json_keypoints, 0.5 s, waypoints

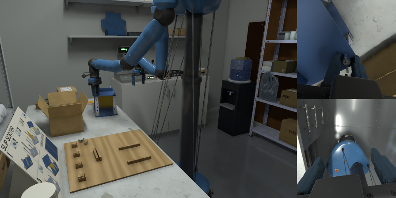R 260 -442 187, 0 0 -100, -78 -62 0, 94. L 553 -106 177, 0 0 -100, 41 91 0, 25. Base. Camera 146 1368 573, 1 -96 -28, -100 -1 0
{"right": {"points": [259.6, -442.2, 307.4, 304.2, -406.9, 187.4, 214.9, -477.9, 187.5]}, "left": {"points": [553.3, -106.2, 297.1, 562.1, -85.8, 177.0, 543.7, -126.6, 177.1]}, "base": [0.0, 0.0, 0.000]}

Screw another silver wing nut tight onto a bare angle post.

{"right": {"points": [259.8, -442.2, 307.4, 304.4, -407.0, 187.3, 215.2, -477.9, 187.5]}, "left": {"points": [553.5, -105.9, 296.4, 566.0, -76.8, 176.4, 540.3, -134.7, 176.4]}}
